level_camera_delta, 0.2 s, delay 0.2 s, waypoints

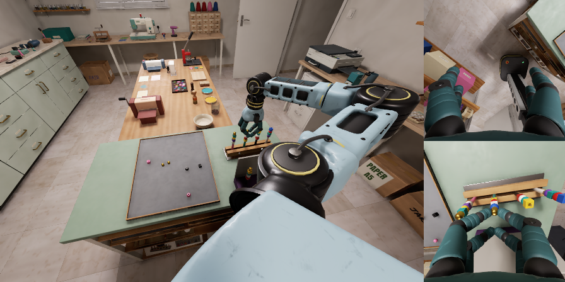R 166 462 500, 0 100 -3, 100 0 10, 7, tips 18 -11 130, 19 12 131, -19 6 128, -19 -6 128. L -471 261 -136, 0 100 0, 58 0 81, 112, tips 19 66 131, 19 -66 131, -19 -66 131, -19 66 131. Base. Head -54 46. Camera 620, 0 72 70, 100 0 0

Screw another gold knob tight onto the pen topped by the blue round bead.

R484500508500620501493t500508497i500487495m500494497r500506497 L500500500500500500500 B500500500
